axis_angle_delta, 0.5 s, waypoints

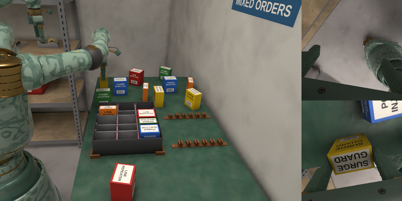R 553 106 82, 0 0 -100, -46 -89 0, 71. L 339 461 232, 0 0 -100, 0 -100 0, 110. Base. Camera 88 -908 558, 54 68 -49, 80 -60 5

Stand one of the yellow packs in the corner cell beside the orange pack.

right position: 0.0 0.0 2.1; gripper: 6.4
left position: 0.0 0.0 0.0
base: 0.0 0.0 0.0
